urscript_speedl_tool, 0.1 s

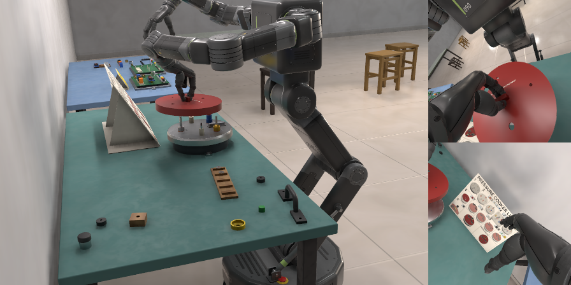R -231 251 1997, 0 100 0, -82 0 -58, 96, tips 15 -12 123, 21 106 124, 4 106 125, -13 107 122, -28 104 102. L -118 408 1615, 0 100 -1, -73 0 -68, 7, tips 15 -35 124, 24 -56 126, 6 -57 125, -10 -43 56, -22 -42 51. Base. Camera 609, -2 34 94, 100 5 0

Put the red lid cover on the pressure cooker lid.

speedl(in_tool([0.000, 0.000, 0.000, 0.00, 0.00, 0.00]), a=5) # right
rq_move(0) # right
set_thumb([0.000, 0.000, 0.000]) # right
set_index([0.000, 0.000, 0.000]) # right
set_middle([0.000, 0.000, 0.000]) # right
set_ring([0.000, 0.000, 0.000]) # right
set_little([0.000, 0.000, 0.000]) # right
speedl(in_tool([-0.062, -0.115, 0.033, -0.02, 0.00, 1.06]), a=5) # left
rq_move(255) # left
set_thumb([0.000, 0.000, 0.000]) # left
set_index([0.000, 0.000, 0.000]) # left
set_middle([0.000, 0.000, 0.000]) # left
set_ring([0.000, 0.000, 0.000]) # left
set_little([0.000, 0.000, 0.000]) # left
set_base([0.000, 0.000, 0.00])
